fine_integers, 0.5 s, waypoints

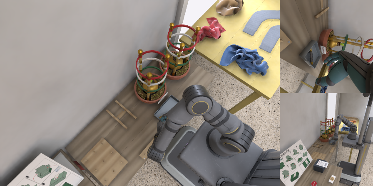R 302 86 120, -33 -72 -62, 91 -41 0, 49, tips 13 9 105, 20 70 106, 5 71 106. Base. Camera 255 350 1106, 27 -28 -92, -75 -66 -2
30180,8619,11991,20688,13392,-10128,4933,1255,850,10482,2010,7028,10578,509,7059,10563,0,0,0

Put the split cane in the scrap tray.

done
